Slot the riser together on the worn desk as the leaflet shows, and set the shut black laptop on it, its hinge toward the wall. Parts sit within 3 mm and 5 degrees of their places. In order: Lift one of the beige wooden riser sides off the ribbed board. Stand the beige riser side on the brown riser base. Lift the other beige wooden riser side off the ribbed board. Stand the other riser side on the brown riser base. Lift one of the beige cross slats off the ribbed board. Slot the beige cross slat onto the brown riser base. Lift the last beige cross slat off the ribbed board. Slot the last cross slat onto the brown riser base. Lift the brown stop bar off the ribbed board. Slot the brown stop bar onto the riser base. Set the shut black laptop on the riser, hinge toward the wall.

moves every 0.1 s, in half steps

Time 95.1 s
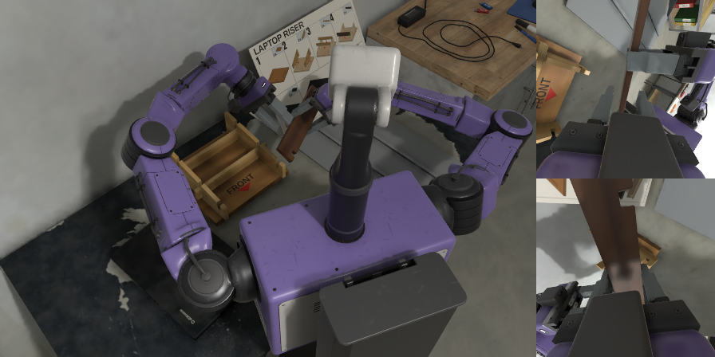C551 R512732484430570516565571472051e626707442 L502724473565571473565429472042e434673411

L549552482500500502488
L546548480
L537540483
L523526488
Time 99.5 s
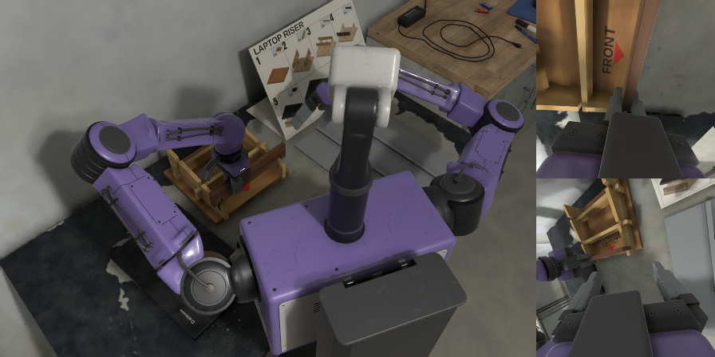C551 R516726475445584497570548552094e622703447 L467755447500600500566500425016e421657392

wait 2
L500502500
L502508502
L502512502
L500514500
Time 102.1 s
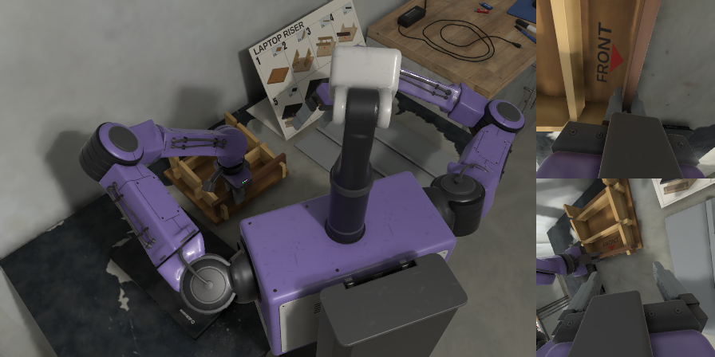C551 R517725475445583497570548552094e622703447 L467766448500600500566500425016e422662397

hold
L500502500
hold
hold
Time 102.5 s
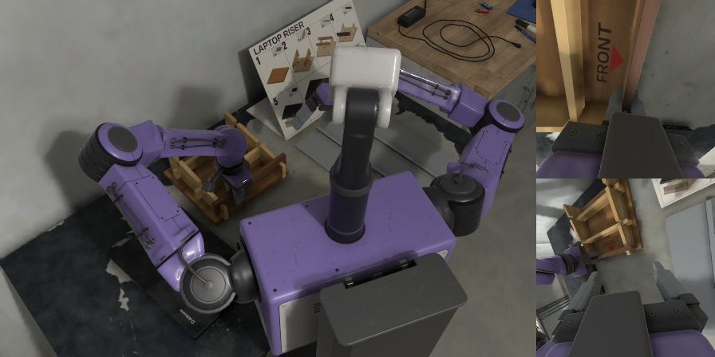C551 R517726475445583497571548552094e622703447 L467766448501600500566500425016e421662397

hold
hold
hold
L500502500500500500526
hold
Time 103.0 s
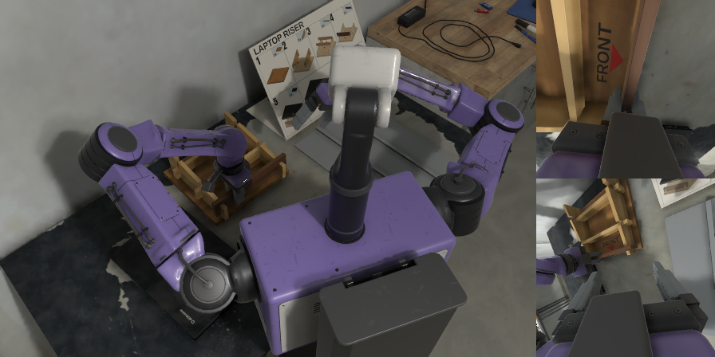C551 R517725475445583497571548552094e622703447 L467766448501600500566500425033e421662397

hold
L500498498
hold
hold
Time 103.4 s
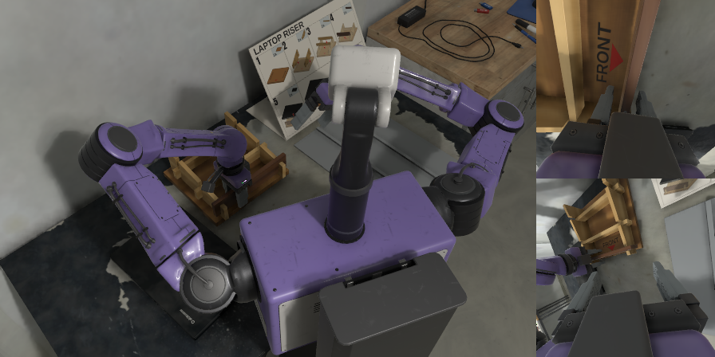C551 R516725475445583497571548552094e622703447 L467766447501600500566500425042e421662397

L500492500
L500480500
L500456500
L500428500
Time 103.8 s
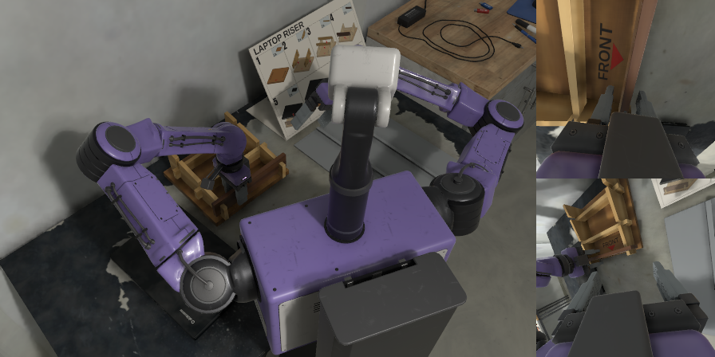C551 R516726475445583497571548552094e622703447 L467762447501600500566500425042e421660396

L500406500e493462462
L500396500e492462459
L500404500
L500424500
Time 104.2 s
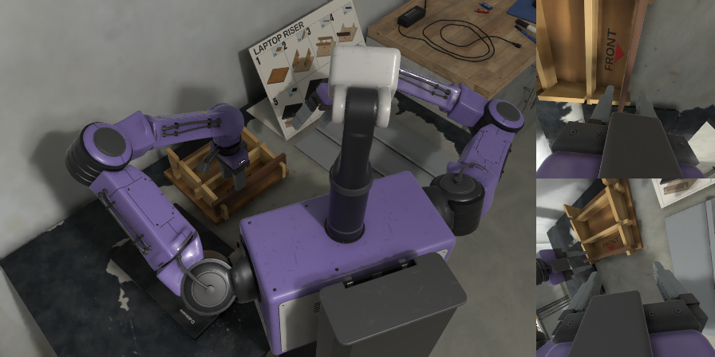C551 R516726475445583497570548552094e622703447 L467746447501600501566500425042e420654389

L500448500
hold
hold
hold
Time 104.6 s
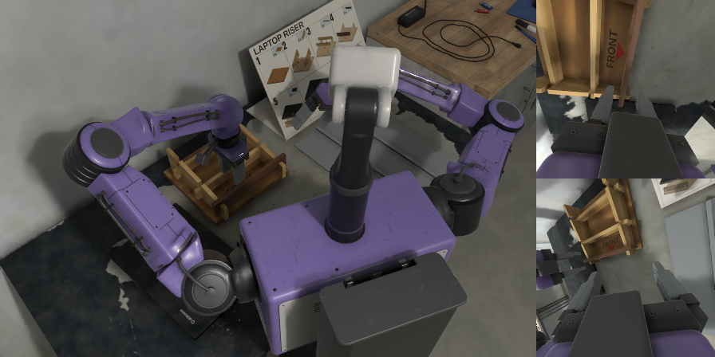C551 R516726475445583497571548552094e622703447 L467741447501600500566500425042e420652387

hold
B500500501
B496500511
B490500528
R498498496 L498498496 B483499546
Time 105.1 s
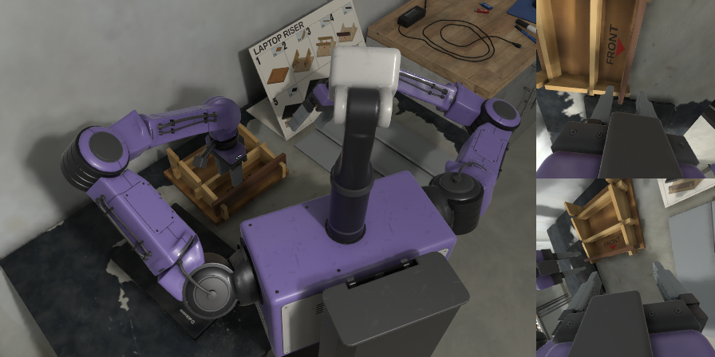C551 R513726473445583495569548554094e619703448 L465741444500600500569500428042e420652382

L497498492 B479499557
R495498494 B478499559
L500500498 B480499552
B486499538
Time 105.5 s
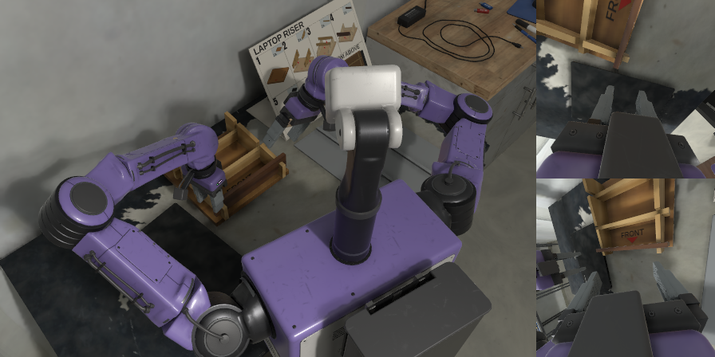C551 R495725459447584486558548566094e602703454 L453741421501600500581500441042e420652351

B493500519
R502502504
R503502506 L503502506
L502500502
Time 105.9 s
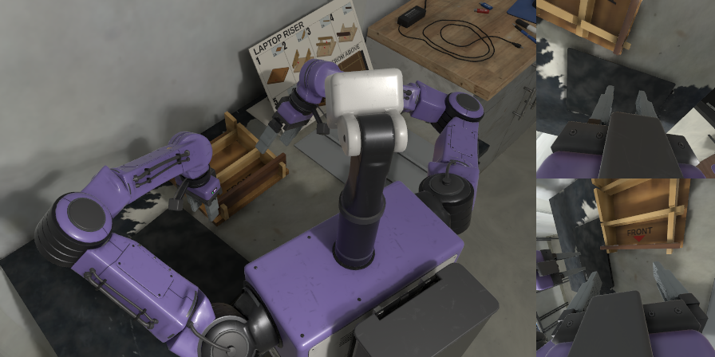C551 R493726458447584485557548567094e602703454 L452741420501600500582500443042e420652350

hold
hold
hold
R500500500
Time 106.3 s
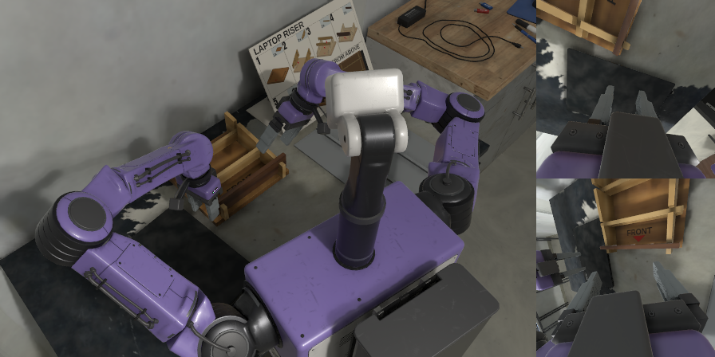C551 R493726458447584485557548567094e602703454 L452741419501600500582500442042e420651350

hold
hold
R497502490502496500500 L486500499498502498540
R492504481506490497500 L468500503495504494540
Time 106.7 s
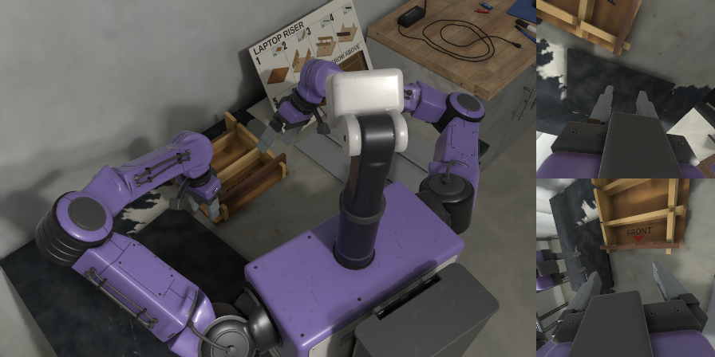C551 R493726458447584485556548567094e602703454 L452741419501600500582500442059e420652350

R483508461512480495500 L436502506493506491535
R475512446518470494500 L408502508489510487500
R470516432521462492500 L384504508487512485500
R467518425523458492500e443504515 L370506509484514481500e464554497
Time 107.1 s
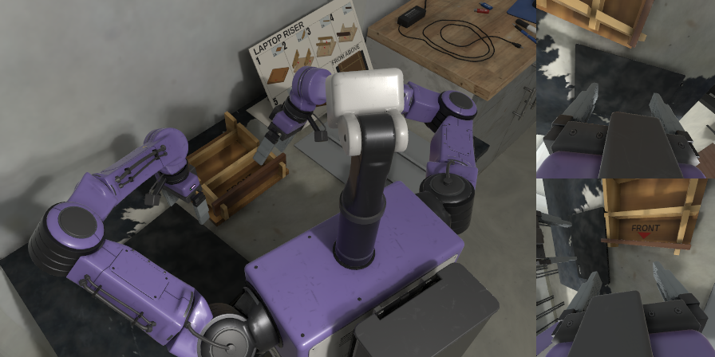C551 R490727450452586484547541578094e597702456 L439741421507600494578491439094e415657348

R467518423525458492500e435504514 L370512509484514481500e468558507
R467518423525456492500e429504512 L378522509486512483500
R467516421525456492500 L402542507489510489500
R467516423525456492500 L426562504493508493500
